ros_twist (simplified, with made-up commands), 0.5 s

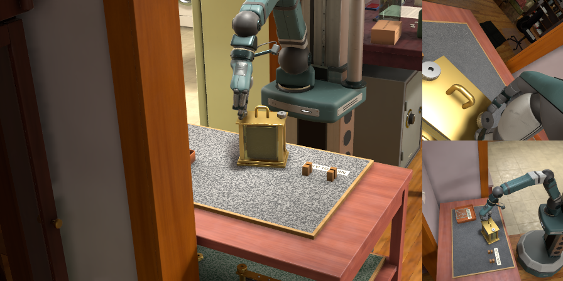R 632 188 162, -7 -11 -99, 91 40 -11, 17, tips 15 24 124, 15 69 126, 6 44 72. Base. Camera 2008 1218 897, -69 -58 -43, -62 78 -5

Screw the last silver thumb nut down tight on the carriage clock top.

twist: {linear: {x: 0.000, y: 0.002, z: -0.001}, angular: {x: 0.00, y: 0.00, z: -0.01}}
gripper: {position: 0.007}
thumb: {thumb_x: 0.000, thumb_y: 0.012, thumb_z: 0.000}
index: {index_x: 0.000, index_y: -0.016, index_z: -0.002}
middle: {middle_x: 0.000, middle_y: 0.000, middle_z: 0.003}
cmd_vel: {linear: {x: 0.000, y: 0.000}, angular: {z: 0.000}}
